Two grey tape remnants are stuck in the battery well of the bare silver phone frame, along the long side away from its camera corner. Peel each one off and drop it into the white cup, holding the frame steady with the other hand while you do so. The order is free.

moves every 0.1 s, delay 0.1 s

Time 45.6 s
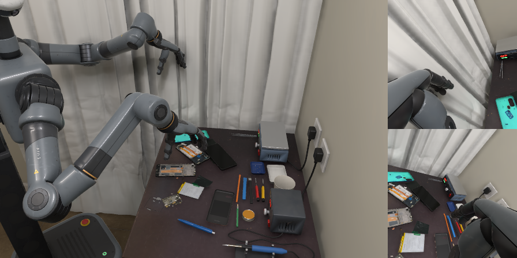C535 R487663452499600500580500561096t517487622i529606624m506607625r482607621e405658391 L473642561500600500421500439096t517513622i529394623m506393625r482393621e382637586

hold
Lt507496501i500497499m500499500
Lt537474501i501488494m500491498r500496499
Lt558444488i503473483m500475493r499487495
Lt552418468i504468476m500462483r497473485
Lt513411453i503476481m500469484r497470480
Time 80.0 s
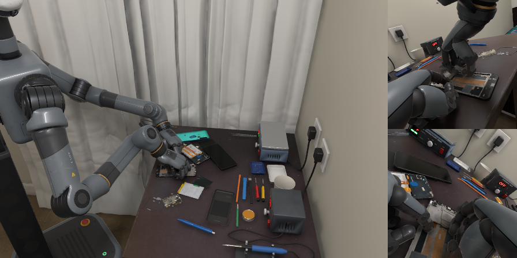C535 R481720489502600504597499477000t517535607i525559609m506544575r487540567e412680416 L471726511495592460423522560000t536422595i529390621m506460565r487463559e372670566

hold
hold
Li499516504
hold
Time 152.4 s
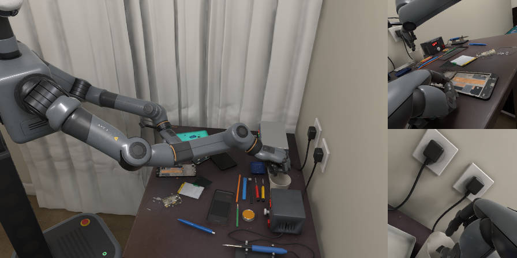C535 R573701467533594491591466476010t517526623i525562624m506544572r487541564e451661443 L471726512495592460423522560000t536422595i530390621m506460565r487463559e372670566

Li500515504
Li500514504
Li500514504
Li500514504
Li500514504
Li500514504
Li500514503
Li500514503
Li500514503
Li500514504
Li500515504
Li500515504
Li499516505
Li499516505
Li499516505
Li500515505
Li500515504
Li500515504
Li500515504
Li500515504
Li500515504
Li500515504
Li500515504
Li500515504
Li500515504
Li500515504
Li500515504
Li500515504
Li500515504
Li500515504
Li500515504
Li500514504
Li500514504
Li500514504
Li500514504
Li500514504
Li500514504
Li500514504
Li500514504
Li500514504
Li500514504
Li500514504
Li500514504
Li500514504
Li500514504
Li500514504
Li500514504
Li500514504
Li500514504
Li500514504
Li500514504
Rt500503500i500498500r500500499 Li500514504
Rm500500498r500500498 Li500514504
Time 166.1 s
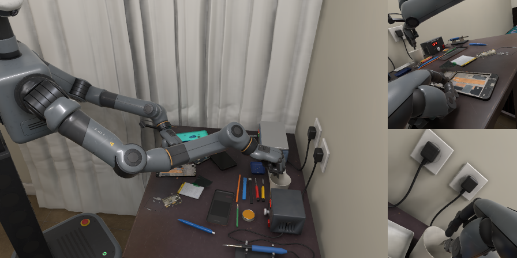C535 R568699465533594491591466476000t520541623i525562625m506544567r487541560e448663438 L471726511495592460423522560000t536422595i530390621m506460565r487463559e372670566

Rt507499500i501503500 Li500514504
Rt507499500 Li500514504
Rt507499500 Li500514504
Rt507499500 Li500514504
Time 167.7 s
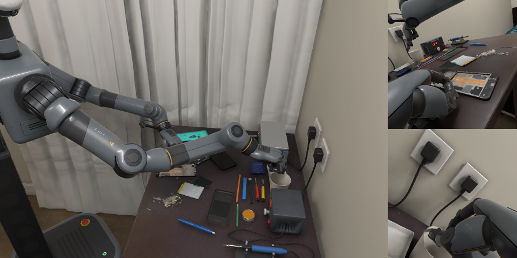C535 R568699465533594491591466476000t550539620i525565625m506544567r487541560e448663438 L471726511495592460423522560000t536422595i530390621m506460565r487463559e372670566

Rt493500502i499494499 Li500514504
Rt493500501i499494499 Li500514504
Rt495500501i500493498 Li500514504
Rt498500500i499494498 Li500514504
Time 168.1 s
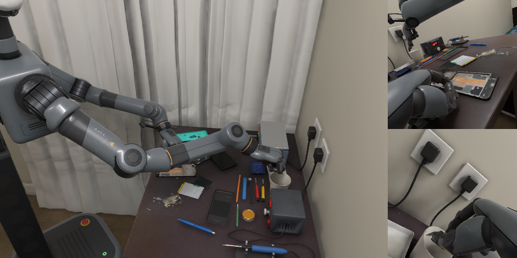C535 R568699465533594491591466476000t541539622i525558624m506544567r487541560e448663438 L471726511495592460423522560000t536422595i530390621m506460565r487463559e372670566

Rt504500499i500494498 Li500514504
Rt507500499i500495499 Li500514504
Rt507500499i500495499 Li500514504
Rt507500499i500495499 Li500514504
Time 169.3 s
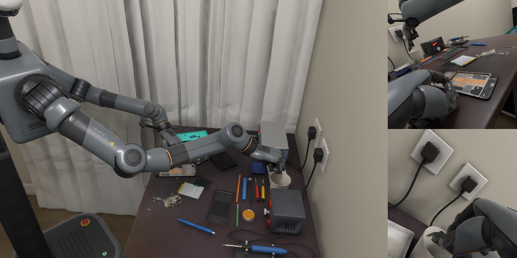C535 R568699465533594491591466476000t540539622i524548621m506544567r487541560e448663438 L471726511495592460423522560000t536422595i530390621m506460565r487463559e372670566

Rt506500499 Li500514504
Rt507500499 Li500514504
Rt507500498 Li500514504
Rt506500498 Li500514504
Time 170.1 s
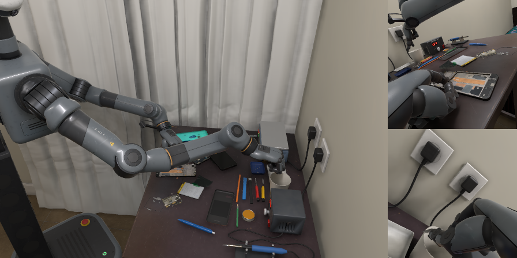C535 R568699465533594491591466476000t548539620i524548621m506544567r487541560e448663438 L471726511495592460423522560000t536422595i530390621m506460565r487463559e372670566

R505503486t493500502 Li500514504
R505505485t495500501 Li500514504
R503508492t497500500 Li500514504
R502508498t502500499 Li500514504
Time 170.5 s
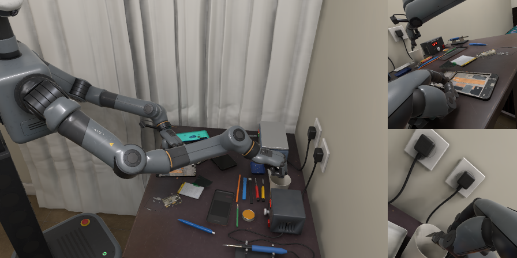C535 R570701460533594491591466476000t541539622i524548621m506544567r487541560e448663437 L471726511495592460423522560000t536422595i530390621m506460565r487463559e372670566

Rt507500499 Li500514504
Rt507500499 Li500514504
Rt507500499 Li500514504
Rt505500499 Li500514504
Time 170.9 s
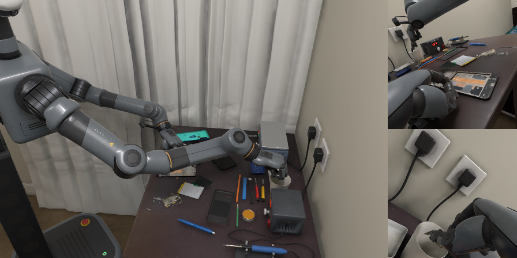C535 R570702460533594491591466476000t548539621i524548621m506544567r487541560e448663437 L471726511495592460423522560000t536422595i530390621m506460565r487463559e372670566

Rt502500499 Li500514504
Rt493500501 Li500514504
Rt493500501 Li500514504
Li500514504
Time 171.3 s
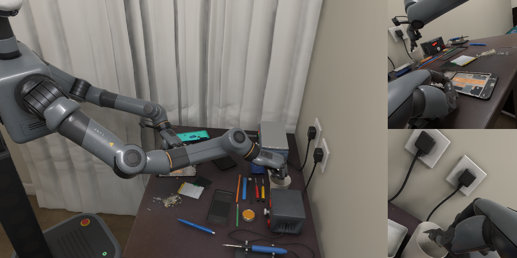C535 R570702460533594491591466476000t545539621i524548621m506544567r487541560e448663437 L471726511495592460423522560000t536422595i530390621m506460565r487463559e372670566

Li500514504
Li500514504
Li500514504
Li500514504
Li500514504
Li500514504
Li500514504
Li500514504
Li500514504
Li500514504
Rt493500501 Li500514504
Li500514504
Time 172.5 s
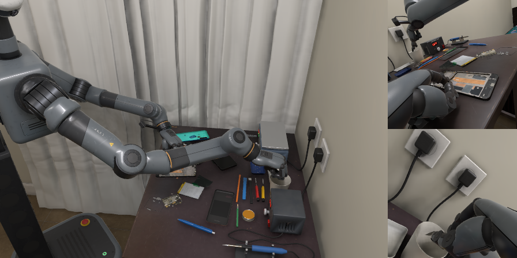C535 R570702460533594491591466476000t542539621i524548621m506544567r487541560e448663437 L471726511495592460423522560000t536422595i530390621m506460565r487463559e372670566

Li500514504
Li500514504
Li500514504
Li500514504
Li500514504
Li500514504
Li500514504
Li500514504
Li500514504
Li500514504
Li500514504
Rt493501501 Li500514504
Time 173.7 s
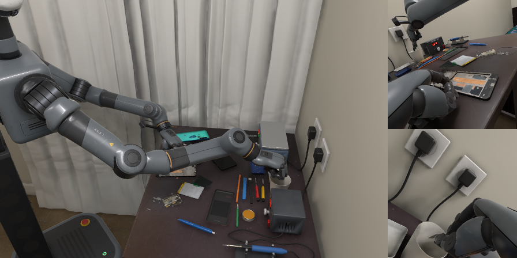C535 R570702460533594491591466476000t537539622i524548621m506544567r487541560e448663437 L471726511495592460423522560000t536422595i530390621m506460565r487463559e372670566

Li500514504
Li500514504
Li500514504
Li500514504
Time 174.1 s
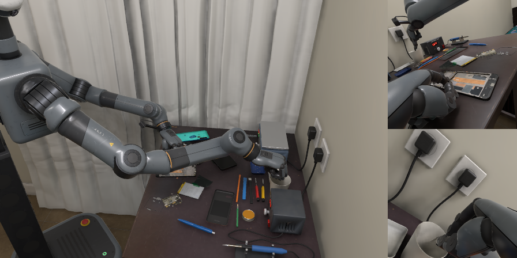C535 R570702460533594491591466476000t532539623i524548621m506544567r487541560e448663437 L471726511495592460423522560000t536422595i530390621m506460565r487463559e372670566

Li500514504
Li500514504
Li500514504
Li500514504
Li500514504
Li500514504
Li500514504
Li500514504
Rt493501500 Li500514504
Li500514504
Li500514504
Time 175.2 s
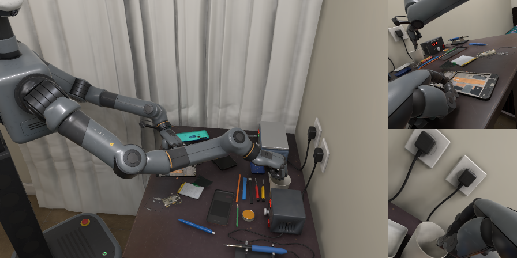C535 R570702460533594491591466476000t529538623i524549621m506544567r487541560e448663437 L471726511495592460423522560000t536422595i530390621m506460565r487463559e372670566

Rt493502499 Li500514504
Ri500499499 Li500514504
Rt494503499 Li500514504
Rt494504499 Li500514504
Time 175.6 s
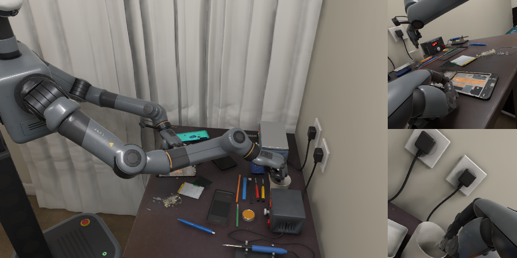C535 R570702460533594491591466476000t524537623i524550621m506544567r487541560e448663437 L471726511495592460423522560000t536422595i530390621m506460565r487463559e372670566

Rt494504499 Li500514504
Li500514504
Li500514504
Li500514504
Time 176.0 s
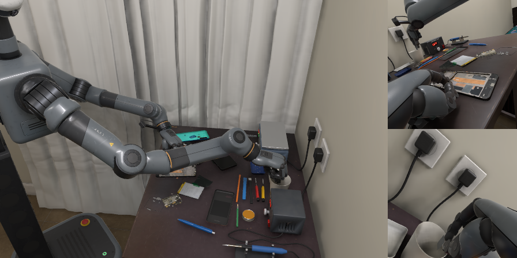C535 R570702460533594491591466476000t518538623i524550621m506544567r487541560e448663437 L471726511495592460423522560000t536422595i530390621m506460565r487463559e372670566

Li500514504
Li500514504
Ri501505501 Li500514504
Li500514504
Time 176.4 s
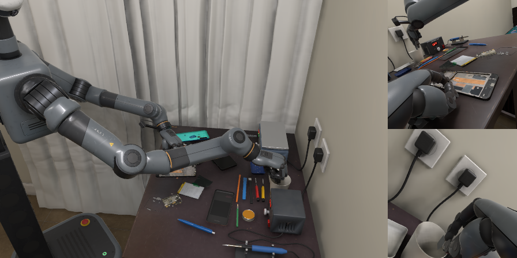C535 R570702460533594491591466476000t518538623i524551622m506544567r487541560e448663437 L471726511495592460423522560000t536422595i530390621m506460565r487463559e372670566

Ri501506501 Li500514504
Ri500506502 Li500514504
Rt499501500i501507502 Li500514504
Ri501507502 Li500514504
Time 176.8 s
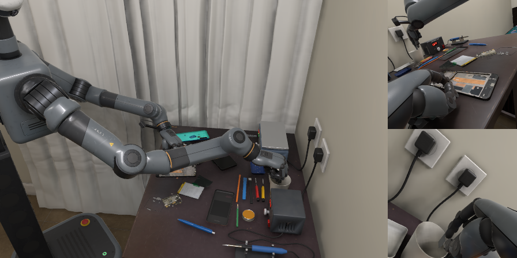C535 R570702460533594491591466476000t518541623i525559624m506544567r487541560e448663437 L471726511495592460423522560000t536422595i530390621m506460565r487463559e372670566

Ri501506501 Li500514504
Li500514504
Li500514504
Rt501500500 Li500514504
Rt502500500 Li500514504
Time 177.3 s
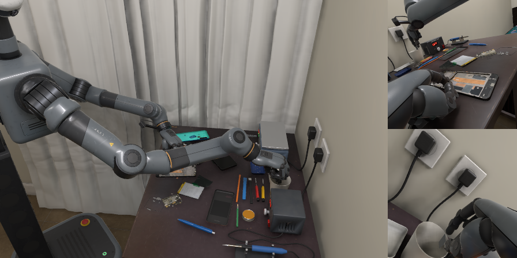C535 R570702460533594491591466476000t517541623i525565625m506544567r487541560e448663437 L471726511495592460423522560000t536422595i530390621m506460565r487463559e372670566

Li500514504
Li500514504
Li500514504
Ri500496500 Li500514504
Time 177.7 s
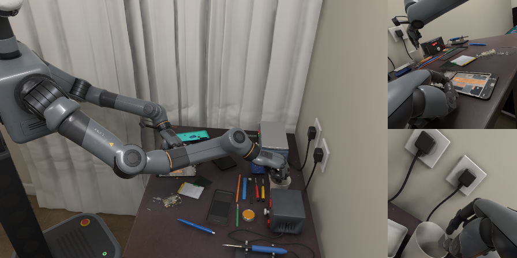C535 R570702460533594491591466476000t519541623i525565625m506544567r487541560e448663437 L471726511495592460423522560000t536422595i530390621m506460565r487463559e372670566

Rt499500499 Li500514504
Rt498500499 Li500514504
Rt497500500i500496500 Li500514504
Rt497500500i500496500 Li500514504
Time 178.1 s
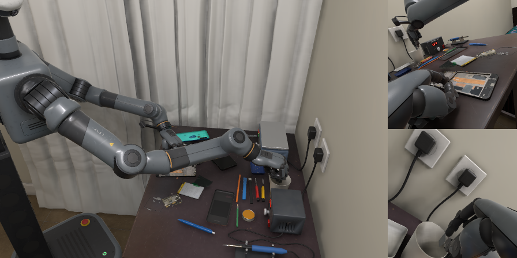C535 R570702460533594491591466476000t517541622i525561625m506544567r487541560e448663437 L471726511495592460423522560000t536422595i530390621m506460565r487463559e372670566

Li500514504
Rt500501500i500496500 Li500514504
Rt503500500 Li500514504
Rt505499501i500497500 Li500514504
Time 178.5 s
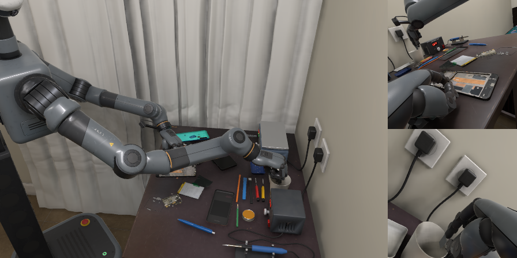C535 R570702460533594491591466476000t516542622i524557625m506544567r487541560e448663437 L471726511495592460423522560000t536422595i530390621m506460565r487463559e372670566

Rt506499501 Li500514504
Li500514504
Rt502500500 Li500514504
Rt498501499 Li500514504
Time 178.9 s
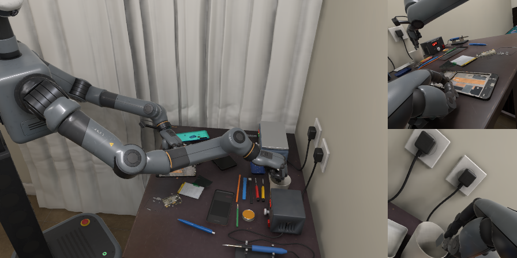C535 R570702460533594491591466476000t521540623i524555625m506544567r487541560e448663437 L471726511495592460423522560000t536422595i530390621m506460565r487463559e372670566

Rt494501499 Li500514504
Rt493501499 Li500514505
Rt493501499 Li500514505
Li500514504
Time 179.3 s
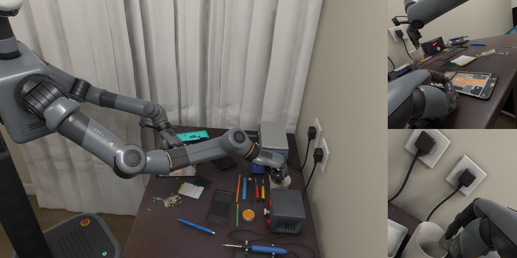C535 R570702460533594491591466476000t514541622i524555625m506544567r487541560e448663437 L471726512495592460423522560000t536422595i530390621m506460565r487463559e372670566

Rt499500500 Li500514504
Rt505499501 Li500514504
Rt507499501 Li500513504
Rt507499501 Li500513504
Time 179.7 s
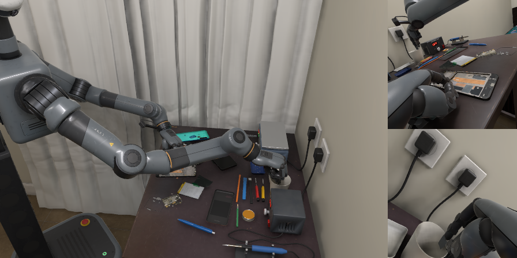C535 R570702460533594491591466476000t517541623i524555625m506544567r487541560e448663437 L471726512495592460423522560000t536422595i530390621m506460565r487463559e372670566

Rt507499500 Li500513504
Rt504500500 Li500513503
Rt500501500 Li500512503
Rt495501500 Li500513503
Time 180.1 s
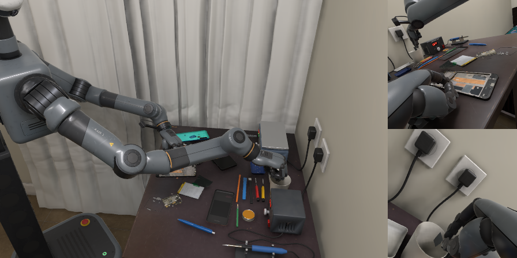C535 R570702460533594491591466476000t522540623i524555625m506544567r487541560e448663437 L471726512495592460423522560000t536422595i530390620m506460565r487463559e372670566

Rt493501499 Li500513504
Rt493501499 Li500514504
Rt494502499 Li500514504
Li500514504
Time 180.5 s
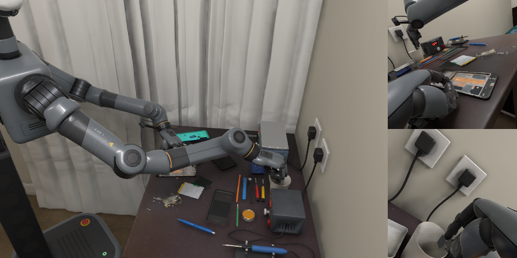C535 R570702460533594491591466476000t514541622i524555625m506544567r487541560e448663437 L471726512495592460423522560000t536422595i530389620m506460565r487463559e372670566

Rt501500500 Li500514504
Rt506499501 Li500514504
Rt507499501 Li500514505
Rt507499501 Li500515505
